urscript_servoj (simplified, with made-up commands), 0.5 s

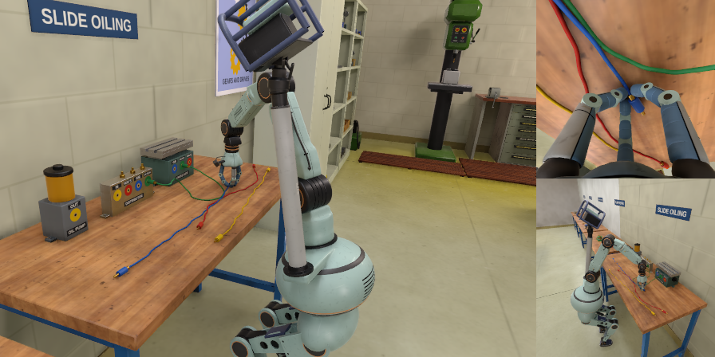R joints 21 11 108 4 49 15, 402 -163 15, 1 -3 -100, 78 -62 3, 10, tips 0 -5 146, 14 9 146, -15 8 147. Torso joints 142. Base. Camera -528 1111 575, 48 -82 -32, -85 -52 5
servoj([0.3731, 0.1978, 1.8893, 0.0718, 0.8472, 0.2614])
rq_move(237)
set_thumb([0.000, -0.005, 0.146])
set_index([0.014, 0.009, 0.146])
set_middle([-0.015, 0.008, 0.147])
set_torso([0.142])
set_base([0.000, 0.000, 0.0000])

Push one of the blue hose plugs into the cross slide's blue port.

servoj([0.3743, 0.1922, 1.8839, 0.0686, 0.8581, 0.2637])
rq_move(255)
set_thumb([0.000, 0.009, 0.140])
set_index([-0.002, -0.001, 0.138])
set_middle([0.002, -0.001, 0.138])
